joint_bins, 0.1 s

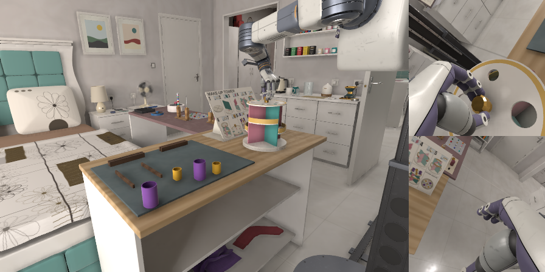R joints 107 96 -66 129 -86 92 -146, 370 -390 542, 0 0 -100, 100 0 0, 96, tips 15 -12 123, 21 106 124, 4 106 125, -13 107 122, -28 104 102. L joints 82 3 -97 58 110 -108 -141, 506 20 250, 0 0 -100, 95 -30 0, 22, tips 16 -28 124, 23 -66 125, 6 -65 125, -10 -43 56, -22 -42 51. Torso joints 857. Base. Camera -324 876 403, 82 -49 -29, -51 -86 -3

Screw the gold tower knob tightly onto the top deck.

128 128 128 128 128 128 128 255 128 128 128 128 128 128 128 128 128 128 128 128 128 128 128 129 129 126 128 132 130 130 65 128 131 128 128 126 128 128 126 128 128 129 128 128 128 128 128 128 128 128
